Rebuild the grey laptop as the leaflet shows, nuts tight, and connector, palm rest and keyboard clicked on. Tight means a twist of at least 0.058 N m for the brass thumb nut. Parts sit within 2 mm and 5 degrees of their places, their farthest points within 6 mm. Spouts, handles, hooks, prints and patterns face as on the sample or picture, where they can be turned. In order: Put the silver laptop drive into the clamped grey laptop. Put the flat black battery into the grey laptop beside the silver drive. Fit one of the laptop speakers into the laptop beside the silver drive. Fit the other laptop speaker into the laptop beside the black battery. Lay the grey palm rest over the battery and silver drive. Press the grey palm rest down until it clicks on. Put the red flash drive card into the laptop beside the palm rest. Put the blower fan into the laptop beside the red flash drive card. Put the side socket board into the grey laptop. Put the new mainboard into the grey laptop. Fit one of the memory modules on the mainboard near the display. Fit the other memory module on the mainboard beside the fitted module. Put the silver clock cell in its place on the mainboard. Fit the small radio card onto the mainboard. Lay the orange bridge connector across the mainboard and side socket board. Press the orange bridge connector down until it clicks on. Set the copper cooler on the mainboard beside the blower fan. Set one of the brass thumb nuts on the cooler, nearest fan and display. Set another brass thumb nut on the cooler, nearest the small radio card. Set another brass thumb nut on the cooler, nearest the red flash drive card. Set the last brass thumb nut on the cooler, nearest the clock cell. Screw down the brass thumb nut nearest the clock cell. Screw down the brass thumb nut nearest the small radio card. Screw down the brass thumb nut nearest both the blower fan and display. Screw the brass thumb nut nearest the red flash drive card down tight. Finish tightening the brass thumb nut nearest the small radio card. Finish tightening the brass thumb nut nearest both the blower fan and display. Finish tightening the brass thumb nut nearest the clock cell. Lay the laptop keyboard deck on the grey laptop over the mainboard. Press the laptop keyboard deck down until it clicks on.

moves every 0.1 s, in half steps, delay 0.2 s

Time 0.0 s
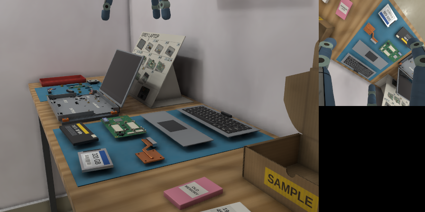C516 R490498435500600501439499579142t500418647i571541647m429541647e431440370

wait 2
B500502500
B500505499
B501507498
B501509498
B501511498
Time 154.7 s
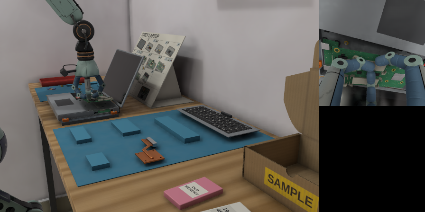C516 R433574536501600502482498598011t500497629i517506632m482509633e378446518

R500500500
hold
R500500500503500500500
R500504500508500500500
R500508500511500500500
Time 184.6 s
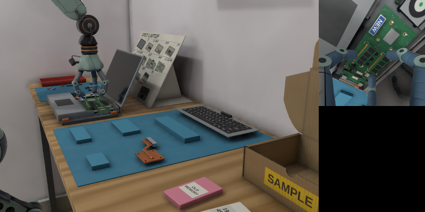C516 R436570542500600500586500551087t500448646i545526646m455526646e377446519

Ri515509498m485509498
Ri507504499
hold
Rt500505500i496497500m504498500
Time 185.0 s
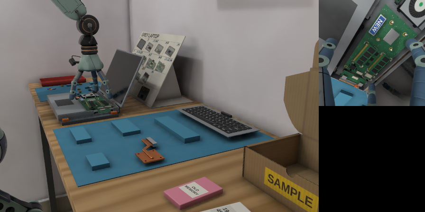C516 R436570542500600500586500551142t500419647i570541647m430540647e377446519

Rt500506500i495497500
Rm504498500
R500502497t500503500i497498500m503498500
R500502497500502500500t500502500i496498500m503498500
R499502499t500502500i496498500m503498500
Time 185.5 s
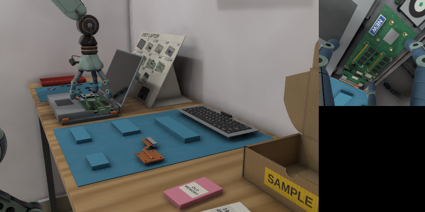C516 R436570541500600500586500551135t500425647i566538647m435538647e377446519

R499502499500502500500t500503500i496498500m503498500
R499502499500502500500i497498500m503498500
R499502499500502500500t500503500i497498500m503498500
R500502497500502500500t500503500i497498500m503498500
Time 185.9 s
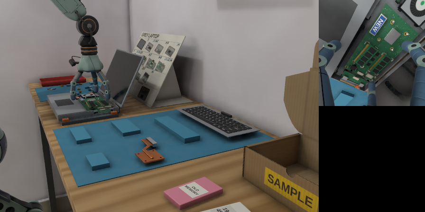C516 R435570541500600500587500550125t500428647i561535647m439535647e377446519

R500502497500502500500i496498500m503498500
R499502499500502500500t500503500m503498500
R499502499500502500500t500503500i496498500m503498500
R500502500500502500500t500503500i496498500m503498500
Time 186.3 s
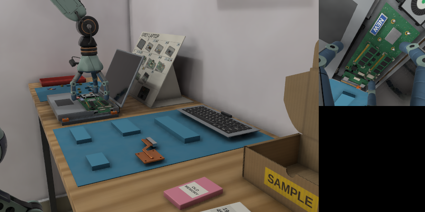C516 R435571541500600500587500548117t500432647i557533647m442533647e377446519

R500502497500502500500t500503500m503498500
R500502497500502500500t500503500i496498500m504498500
R499502499500502500500t500503500i496498500
R499502499500502500500t500503500i496498500m504498500
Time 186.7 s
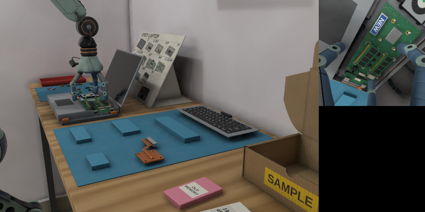C516 R435571540500600500588500547109t500436647i553531647m446531647e378446519

R499502499500502500500t500504500i496498500m504498500
R500502497500502500500i496498500
R500502497500502500500t500504500i496498500m504498500
R499502499500502500500t500504500i496497500m504498500
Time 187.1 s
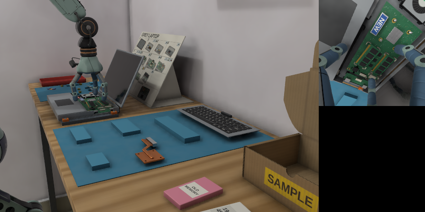C516 R435572540500600500589500546099t500440647i548528647m450529647e378446519

R499500499500502500500i496497500m504498500
R499500499500502500500t500504500i496497500m504498500
R500502497500502500500i496498500m504498500
R501502499500502500500t500504500i496498500m504498500
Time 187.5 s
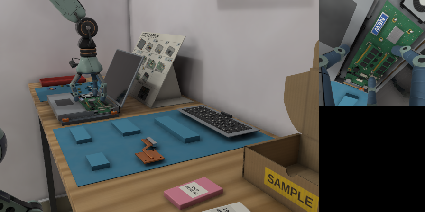C516 R435572540500600500590500544089t500444647i543525647m455526647e378446519

R499502499500502500500i496498500m504497500
R499502499500502500500t500504500i496497500m504497500
R499502499500502500500t500504500i496497500m504497500
R500502497500502500500t500504500i496497500m504498500
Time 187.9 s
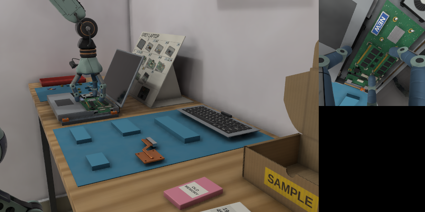C516 R435572539500600500590500543080t500449647i539522647m459523647e378446519

R500502497500502500500t500505500i495498500m505498500
R500502500500502500500t500505500i495498500m505498500
R500502500500502500500t500505500i495498500m505497500
R499502499500502500500t500506500i495497500m505497500
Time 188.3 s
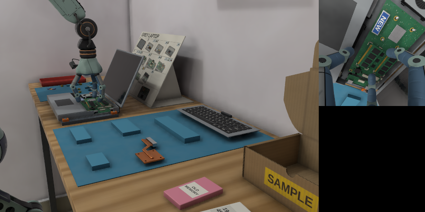C516 R435573539500600500591500542068t500454647i534520647m464521647e378446519

R500502497500502500500t500506500i495497500m505497500
R500502497500502500500t500506500i495497500m505497500
R499502499500502500500t500506500i495497500m505497500
R499502499500502500500t500506500i495497500m505497500
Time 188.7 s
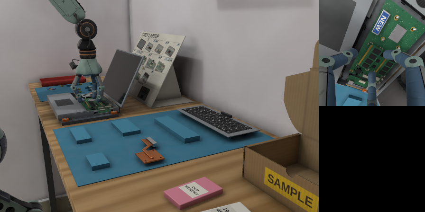C516 R435573538500600500592500540054t500462647i528516647m470518647e378446519

R499500499500502500500t500506500i495497500m505497500
R499502499500502500500t500506500i495497500m505497500
R499502499500502500500t500507500i495497500m505497500
R500502497500502500500t500507500i495497500m505497500
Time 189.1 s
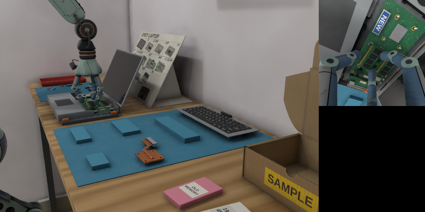C516 R434574538500600500592500539040t500469647i522513647m476514647e378446519

R500502497500502500500t500506500i495497500m505497500
R499502499500502500500t500506500i495497500m505497500
R499502499500502500500t500506500i495497500m505497500
R500502500500502500500t500506499i495497499m505497499
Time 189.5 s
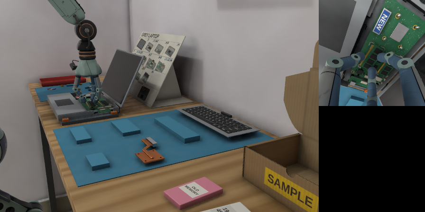C516 R434574537500600500593500537026t500477647i516510647m482511647e378446519

R500502500t500506499i495497499m505497499
R499502499500502500500t500506500i495497500m505497500
Rt500505500
Rt500505500m504497500
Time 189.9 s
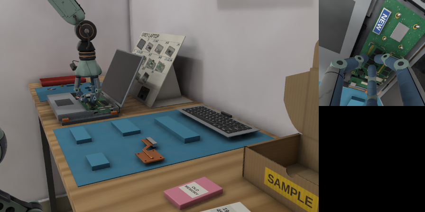C516 R434574537500600500593500536012t500485647i511506647m487508647e379447519

Rt500503499i496498498m504498498
Rt500507497i491495495m509495495
Rt500501500i501500500m501500500
Ri502501501
